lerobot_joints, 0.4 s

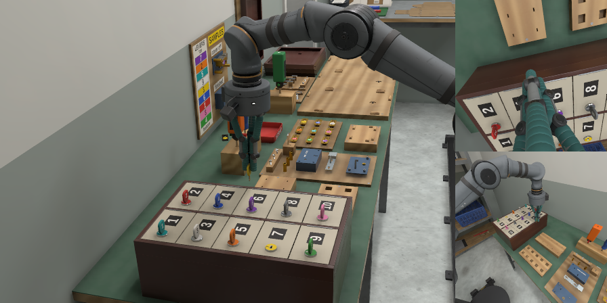R joints -30 42 54 51 -25 88 21, 677 -24 179, 1 1 -100, -86 -51 -1, 5. Torso joints 794. Base. Camera 315 1107 755, 31 -85 -41, -95 -32 -6
{"j1.pos": -29.7, "j2.pos": 42.0, "j3.pos": 54.5, "j4.pos": 51.3, "j5.pos": -25.1, "j6.pos": 87.5, "j7.pos": 21.3, "grip.pos": 4, "t1.pos": 793.6, "forward.pos": 0.0, "left.pos": 0.0, "turn_left.pos": 0.0}

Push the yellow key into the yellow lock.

{"j1.pos": -45.2, "j2.pos": 49.3, "j3.pos": 44.2, "j4.pos": 64.2, "j5.pos": -24.2, "j6.pos": 84.8, "j7.pos": 30.3, "grip.pos": 0, "t1.pos": 793.5, "forward.pos": 0.0, "left.pos": 0.0, "turn_left.pos": 0.0}
